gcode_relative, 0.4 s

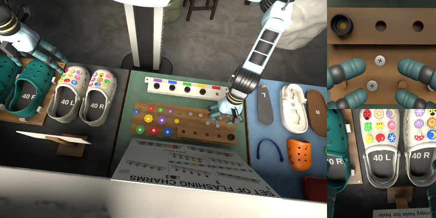R 465 -210 240, 0 0 -100, 0 100 0, 112, tips 19 -66 131, 19 66 131, -19 66 131, -19 -66 131. L 493 436 48, 33 1 -95, 4 -100 0, 29, tips 19 23 109, 19 -22 109, -19 -23 109, -19 23 109. Base. Camera 735 189 710, -36 1 -93, -15 99 6

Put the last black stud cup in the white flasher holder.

T2 G91 G1 X55.0 Y38.8 Z-2.0 A0.0 B0.0 C0.0 S28.4
